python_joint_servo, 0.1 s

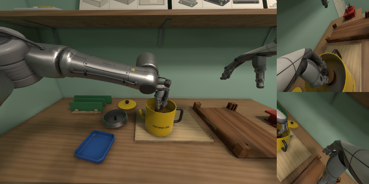R joints 0 96 54 112 102 -104 28, 409 -537 292, 0 0 -100, 100 0 0, 104, tips 9 -10 133, 25 112 135, 7 113 135, -11 113 131. L joints 120 27 -84 105 89 -50 54, 508 -233 152, 0 1 -100, -54 84 1, 19, tips 15 -31 135, 26 -67 136, 6 -67 135, -11 -46 61. Torso joints 556. Base. Head -14 24. Camera 143 -25 410, 89 -22 -41, -24 -97 0
right.servo_j([0.001, 1.683, 0.951, 1.956, 1.773, -1.815, 0.492])
right.gripper.move(0.104)
right.move_thumb(0.009, -0.010, 0.133)
right.move_index(0.025, 0.112, 0.135)
right.move_middle(0.007, 0.113, 0.135)
right.move_ring(-0.011, 0.113, 0.131)
left.servo_j([2.099, 0.479, -1.467, 1.829, 1.560, -0.876, 0.948])
left.gripper.move(0.019)
left.move_thumb(0.015, -0.031, 0.135)
left.move_index(0.026, -0.067, 0.136)
left.move_middle(0.006, -0.067, 0.135)
left.move_ring(-0.011, -0.046, 0.061)
torso.move(0.556)
base.move(0.000, 0.000, 0.000)
head.move(-0.243, 0.419)

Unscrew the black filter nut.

right.servo_j([0.001, 1.682, 0.951, 1.958, 1.772, -1.814, 0.492])
left.servo_j([2.215, 0.419, -1.550, 1.850, 1.462, -1.049, 1.510])
left.gripper.move(0.005)
left.move_thumb(0.016, -0.047, 0.130)
left.move_index(0.025, -0.059, 0.133)
left.move_middle(0.006, -0.062, 0.133)
left.move_ring(-0.012, -0.046, 0.060)
head.move(-0.246, 0.421)
